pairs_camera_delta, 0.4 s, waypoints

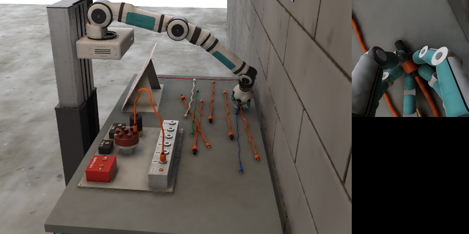R 346 -73 2088, -1 51 86, 0 86 -51, 24, tips 0 -20 148, 18 -6 147, 12 16 147, -13 16 147, -18 -6 147. Base. Camera 832, 0 -91 -42

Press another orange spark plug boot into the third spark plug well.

position x=+0 y=+3 z=-1 grip=-1 thumb thumb_x=+0 thumb_y=+1 thumb_z=-1 index index_x=-6 index_y=+3 index_z=+0 middle middle_x=-2 middle_y=-1 middle_z=-1 ring ring_x=+1 ring_y=+0 ring_z=-1 little little_x=+5 little_y=+2 little_z=+0 | base forward=+0 left=+0 turn_left=+0.0
